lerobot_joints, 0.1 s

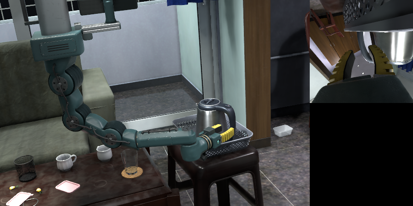R joints 22 6 42 46 87 -57 96, 611 -47 675, 83 56 -1, -56 83 0, 42. Torso joints 27. Base. Camera 89 -1492 1396, 15 92 -35, 97 -20 -10
{"j1.pos": 22.4, "j2.pos": 6.1, "j3.pos": 42.0, "j4.pos": 46.2, "j5.pos": 86.7, "j6.pos": -56.5, "j7.pos": 95.7, "grip.pos": 46, "t1.pos": 26.5, "forward.pos": 0.0, "left.pos": 0.0, "turn_left.pos": 0.0}

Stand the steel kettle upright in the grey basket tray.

{"j1.pos": 21.7, "j2.pos": 7.2, "j3.pos": 41.3, "j4.pos": 45.6, "j5.pos": 87.0, "j6.pos": -55.7, "j7.pos": 95.1, "grip.pos": 44, "t1.pos": 26.5, "forward.pos": 0.0, "left.pos": -0.1, "turn_left.pos": 0.0}
